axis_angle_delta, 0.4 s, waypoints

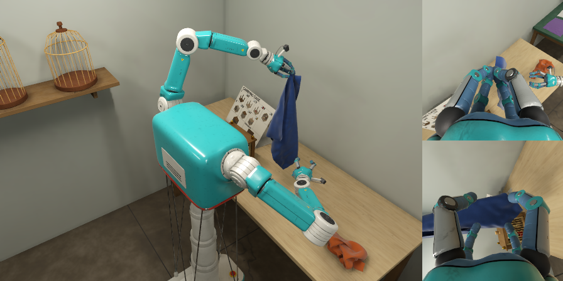R 457 -223 325, 77 61 -20, -56 48 -68, 70, tips 0 -42 123, 41 0 123, 0 42 123, -42 0 123. L 505 -33 732, 71 -47 -53, -26 -87 43, 0, tips 0 6 124, 5 0 124, 0 -5 127, -8 0 125. Base. Camera -576 -939 1353, 46 67 -59, 81 -58 -2

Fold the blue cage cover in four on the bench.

right position: -0.3 -0.2 0.1; gripper: 7.1; thumb: 0.0 0.0 0.0; index: 0.1 0.0 0.0; middle: 0.0 0.1 0.0; ring: 0.0 0.0 0.0
left position: 0.0 0.0 0.0; thumb: 0.0 -2.4 -1.7; index: -3.2 0.0 -2.8; middle: 0.0 3.9 -3.0; ring: 3.5 0.0 -2.8
base: 0.0 0.0 0.0
